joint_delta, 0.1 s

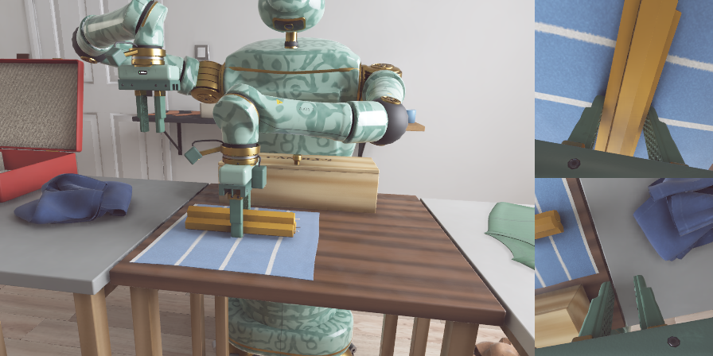R joints 137 55 -101 116 -109 115 -158, 485 -246 179, 0 0 -100, -1 -100 0, 24. L joints 95 1 -79 71 114 -118 17, 575 -35 14, 0 0 -100, -100 1 0, 43. Torso joints 151. Base. Camera 1188 120 272, -95 -17 -26, -18 98 2

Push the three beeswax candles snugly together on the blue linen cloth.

R483486500495509496510500 L502499500499503498500512 B500500500
